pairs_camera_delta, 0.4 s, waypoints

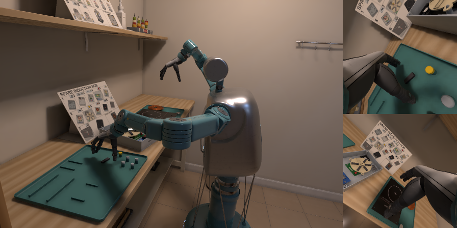R -5 -219 1267, -6 95 32, -96 -14 24, 96, tips 15 -12 123, 21 106 124, 4 106 125. L -304 185 926, -18 97 16, 89 23 -39, 96, tips 15 12 123, 23 -104 125, 6 -105 125. Base. Camera 529, 6 -95 -32

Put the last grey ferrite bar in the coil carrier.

L: position x=+2 y=-5 z=-1 rotation rx=+6.3 ry=+2.4 rz=-3.3 grip=-25 thumb thumb_x=+1 thumb_y=-17 thumb_z=+2 index index_x=+0 index_y=+12 index_z=+1 middle middle_x=+0 middle_y=+15 middle_z=+0 | base forward=+0 left=+0 turn_left=+0.0
